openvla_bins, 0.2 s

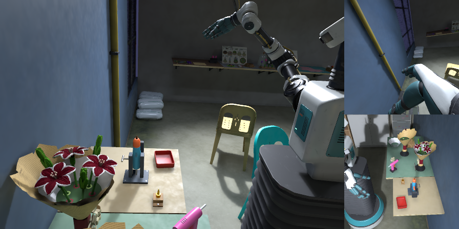R 184 -416 1213, -80 58 14, -11 -37 92, 96, tips 15 -12 123, 21 106 124, 4 106 125, -13 107 122, -28 104 102. Base. Camera 697, 7 -92 -39

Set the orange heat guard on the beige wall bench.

127 129 126 128 128 128 255 128 128 128 128 128 128 128 128 128 128 128 128 128 128 128 127 148 143
